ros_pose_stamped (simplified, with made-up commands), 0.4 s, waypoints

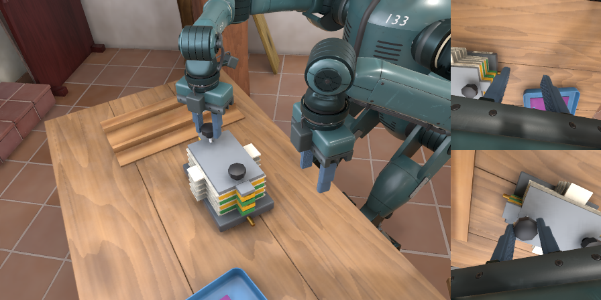R 556 -20 145, 1 -1 -100, -54 84 -1, 35. L 479 245 196, 0 0 -100, 18 98 0, 51. Base. Camera 800 568 671, -32 -66 -68, -87 48 -7
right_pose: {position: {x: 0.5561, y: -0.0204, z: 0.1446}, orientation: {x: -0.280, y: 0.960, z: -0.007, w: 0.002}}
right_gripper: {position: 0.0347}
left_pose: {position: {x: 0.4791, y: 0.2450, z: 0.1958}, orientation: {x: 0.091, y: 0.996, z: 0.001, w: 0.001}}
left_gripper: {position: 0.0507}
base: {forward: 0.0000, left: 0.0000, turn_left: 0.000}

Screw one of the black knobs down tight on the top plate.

right_pose: {position: {x: 0.5555, y: -0.0201, z: 0.1390}, orientation: {x: -0.337, y: 0.941, z: -0.007, w: 0.003}}
right_gripper: {position: 0.0002}
left_pose: {position: {x: 0.4792, y: 0.2448, z: 0.1956}, orientation: {x: 0.091, y: 0.996, z: 0.001, w: 0.000}}
